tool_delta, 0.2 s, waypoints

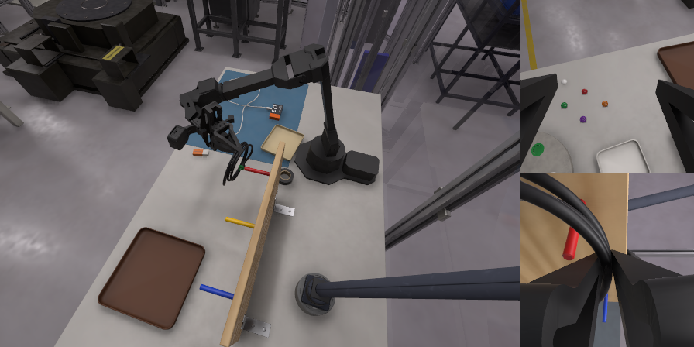R -45 448 365, 68 10 -73, 8 -99 -6, 5. L -246 399 -281, -66 57 49, 59 -1 81, 66. Camera 723, 2 83 55, 100 -2 0

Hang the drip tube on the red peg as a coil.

R506501511500501500496 L500500500500500500500
